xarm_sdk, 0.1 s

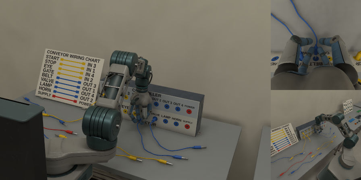R 617 -117 862, 0 0 -100, 74 67 0, 27, tips 0 -26 158, 26 0 158, 0 19 159, -19 0 159. Base. Camera -749 -604 1625, 86 33 -38, 37 -93 5
arm.set_servo_cartesian([616.9, -117.5, 862.0, -179.8, -0.1, 132.2])
arm.set_gripper_position(143)
arm.move_thumb(0.0, -26.5, 157.5)
arm.move_index(26.3, 0.0, 157.5)
arm.move_middle(0.0, 19.5, 159.5)
arm.move_ring(-18.6, 0.0, 159.3)
base.move(0.0, 0.0, 0.0)

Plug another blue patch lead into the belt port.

arm.set_servo_cartesian([621.6, -118.1, 862.1, -179.9, 0.0, 132.1])
arm.set_gripper_position(65)
arm.move_index(26.7, 0.0, 157.4)
arm.move_middle(0.0, 5.1, 152.7)
arm.move_ring(-4.5, 0.0, 152.6)
